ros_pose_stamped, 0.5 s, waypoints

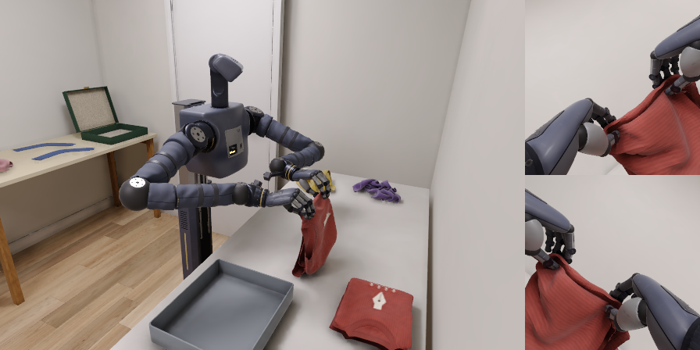R 541 -235 241, 71 20 -67, 65 18 74, 1, tips 18 45 121, 22 63 127, 5 60 127, -12 53 122, -27 54 109. L 537 -88 241, 72 -19 -67, -65 17 -74, 1, tips 17 -44 122, 23 -61 126, 4 -60 125, -13 -54 122, -27 -55 109. Base. Camera 858 -1148 742, -43 82 -36, 88 47 2
right_pose: {position: {x: 0.5406, y: -0.2351, z: 0.2411}, orientation: {x: 0.551, y: 0.729, z: 0.323, w: 0.245}}
right_gripper: {position: 0.0013}
right_thumb: {thumb_x: 0.0183, thumb_y: 0.0449, thumb_z: 0.1213}
right_index: {index_x: 0.0221, index_y: 0.0628, index_z: 0.1267}
right_middle: {middle_x: 0.0047, middle_y: 0.0596, middle_z: 0.1268}
right_ring: {ring_x: -0.0124, ring_y: 0.0529, ring_z: 0.1222}
right_little: {little_x: -0.0274, little_y: 0.0539, little_z: 0.1090}
left_pose: {position: {x: 0.5373, y: -0.0881, z: 0.2414}, orientation: {x: -0.559, y: 0.723, z: -0.321, w: 0.247}}
left_gripper: {position: 0.0011}
left_thumb: {thumb_x: 0.0173, thumb_y: -0.0444, thumb_z: 0.1216}
left_index: {index_x: 0.0227, index_y: -0.0613, index_z: 0.1260}
left_middle: {middle_x: 0.0036, middle_y: -0.0597, middle_z: 0.1253}
left_ring: {ring_x: -0.0127, ring_y: -0.0538, ring_z: 0.1215}
left_little: {little_x: -0.0272, little_y: -0.0549, little_z: 0.1089}
base: {forward: 0.0000, left: 0.0000, turn_left: 0.000}

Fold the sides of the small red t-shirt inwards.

right_pose: {position: {x: 0.5416, y: -0.2347, z: 0.2431}, orientation: {x: 0.552, y: 0.727, z: 0.325, w: 0.246}}
right_gripper: {position: 0.0000}
right_thumb: {thumb_x: 0.0189, thumb_y: 0.0652, thumb_z: 0.1112}
right_index: {index_x: 0.0201, index_y: 0.0413, index_z: 0.1185}
right_middle: {middle_x: 0.0045, middle_y: 0.0486, middle_z: 0.1218}
right_ring: {ring_x: -0.0121, ring_y: 0.0513, ring_z: 0.1215}
right_little: {little_x: -0.0273, little_y: 0.0539, little_z: 0.1090}
left_pose: {position: {x: 0.5385, y: -0.0882, z: 0.2433}, orientation: {x: -0.558, y: 0.722, z: -0.323, w: 0.250}}
left_gripper: {position: 0.0000}
left_thumb: {thumb_x: 0.0185, thumb_y: -0.0660, thumb_z: 0.1107}
left_index: {index_x: 0.0204, index_y: -0.0417, index_z: 0.1180}
left_middle: {middle_x: 0.0046, middle_y: -0.0509, middle_z: 0.1211}
left_ring: {ring_x: -0.0126, ring_y: -0.0531, ring_z: 0.1212}
left_little: {little_x: -0.0271, little_y: -0.0548, little_z: 0.1089}
base: {forward: -0.0001, left: 0.0000, turn_left: 0.000}
